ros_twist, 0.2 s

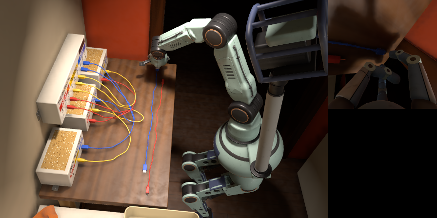R 360 -349 38, -1 -50 -87, -2 -87 50, 38, tips 0 29 102, 23 13 147, -22 13 147. Base. Camera 345 938 1129, -2 -67 -74, -100 -5 7

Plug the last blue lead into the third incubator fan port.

twist: {linear: {x: 0.010, y: 0.027, z: -0.064}, angular: {x: 0.00, y: 0.00, z: -0.04}}
gripper: {position: 0.038}
thumb: {thumb_x: 0.000, thumb_y: 0.000, thumb_z: 0.000}
index: {index_x: 0.000, index_y: 0.000, index_z: 0.000}
middle: {middle_x: 0.000, middle_y: 0.000, middle_z: 0.000}
cmd_vel: {linear: {x: 0.000, y: 0.000}, angular: {z: 0.00}}
